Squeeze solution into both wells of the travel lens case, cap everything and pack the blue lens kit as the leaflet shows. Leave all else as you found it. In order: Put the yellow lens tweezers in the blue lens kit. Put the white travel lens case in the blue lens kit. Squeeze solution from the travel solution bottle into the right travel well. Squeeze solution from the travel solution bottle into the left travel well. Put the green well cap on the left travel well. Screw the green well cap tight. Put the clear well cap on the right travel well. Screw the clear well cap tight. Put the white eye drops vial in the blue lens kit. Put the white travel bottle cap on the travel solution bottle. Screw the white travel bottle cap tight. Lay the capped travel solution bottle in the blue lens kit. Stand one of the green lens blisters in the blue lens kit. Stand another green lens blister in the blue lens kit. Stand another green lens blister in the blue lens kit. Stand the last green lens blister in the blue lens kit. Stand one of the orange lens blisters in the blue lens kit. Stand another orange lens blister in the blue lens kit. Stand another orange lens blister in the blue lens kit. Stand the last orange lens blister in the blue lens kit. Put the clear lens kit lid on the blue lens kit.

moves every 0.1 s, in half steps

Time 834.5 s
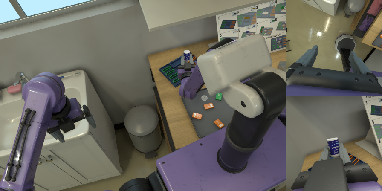C555 R525724461507503600600500493030e545645384 L426658331500600500592500539094e405643260

hold
hold
hold
hold
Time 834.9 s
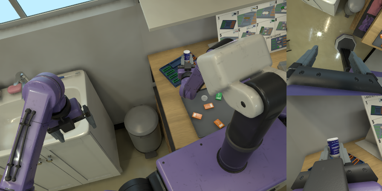C555 R525724461507503600600500493030e545645384 L426658331500600500592500539094e405643260

hold
hold
hold
hold
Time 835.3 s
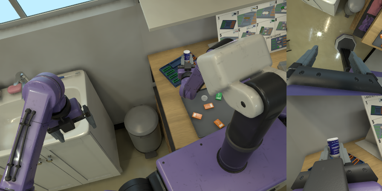C555 R525724461507503600600500493030e545645384 L426658331500600500592500539094e405643260

hold
hold
hold
hold
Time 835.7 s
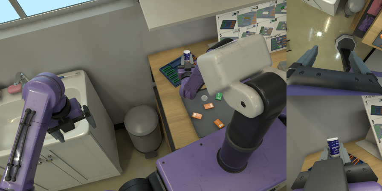C555 R525724461507503600600500493030e545645384 L426658331500600500592500539094e405643260

hold
hold
hold
hold
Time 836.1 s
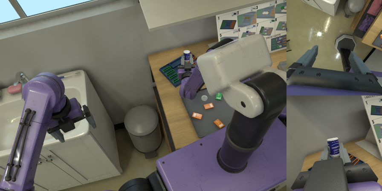C555 R525724461507503600600500493030e545645384 L426658331500600500592500539094e405643260

hold
hold
hold
hold
